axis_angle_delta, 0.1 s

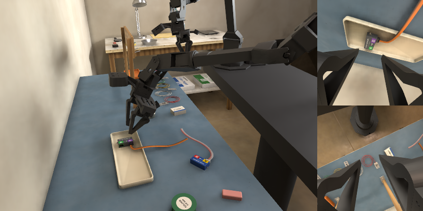R 384 -141 183, -13 16 -98, 5 99 16, 37. L 610 151 68, 50 9 -86, -18 98 0, 46. Camera 564 725 418, -7 -89 -45, -99 10 -4

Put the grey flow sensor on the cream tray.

right position: 0.0 0.0 0.0
left position: -0.3 0.1 0.6; rotation: -0.31 -0.92 -0.26 0.1
